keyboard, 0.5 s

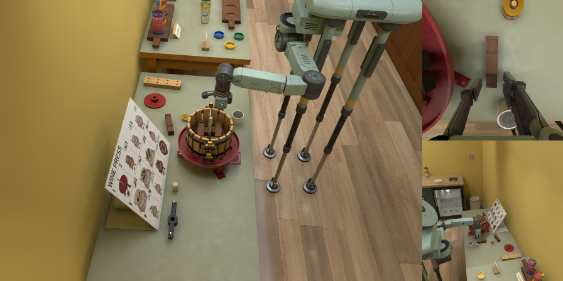R 105 1115 1143, -3 100 1, 2 -1 100, 42. Base. Camera 1180, 5 74 67, 100 -6 0

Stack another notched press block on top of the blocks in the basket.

> a1 f34 s1
